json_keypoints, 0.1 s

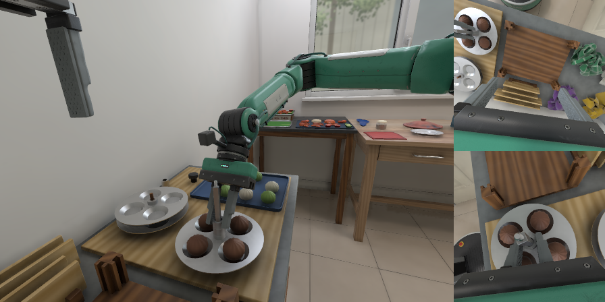R 575 -36 902, 10 56 -82, 98 -19 0, 24. L 639 205 1152, 0 0 -100, 0 100 0, 110. Base. Camera 449 302 1164, 27 -91 -31, -96 -27 -5
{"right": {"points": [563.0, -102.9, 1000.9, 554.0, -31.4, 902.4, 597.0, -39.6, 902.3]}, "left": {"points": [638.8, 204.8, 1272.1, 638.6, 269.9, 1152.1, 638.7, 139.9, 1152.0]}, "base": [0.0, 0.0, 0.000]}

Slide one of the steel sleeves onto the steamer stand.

{"right": {"points": [562.9, -103.7, 1000.0, 546.0, -30.7, 901.6, 604.8, -41.8, 901.4]}, "left": {"points": [638.5, 204.8, 1271.8, 638.3, 270.0, 1151.9, 638.5, 140.0, 1151.7]}, "base": [0.1, 0.1, 0.000]}
